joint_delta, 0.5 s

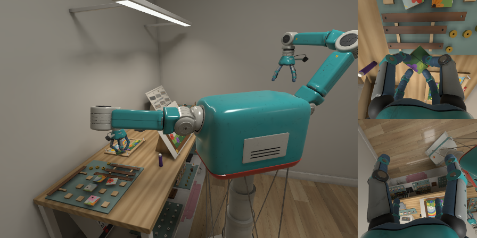R joints 17 146 1 106 -31 93 105, 278 -395 465, 0 0 -100, 0 100 0, 126, tips 0 -73 123, 72 0 123, 0 72 123, -72 0 123. L joints 13 98 -26 98 -82 78 112, 330 579 127, -7 -2 -100, -25 97 0, 30, tips 0 22 121, 25 0 122, 0 -22 122, -25 0 123. Torso joints 517. Base. Camera -675 452 654, 92 -20 -35, -23 -97 -4

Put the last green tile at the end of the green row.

R501500499501500500501500i500500500r500500500 L811235403185327695748500t500501501i497500500m500500501r504500500 B500500500
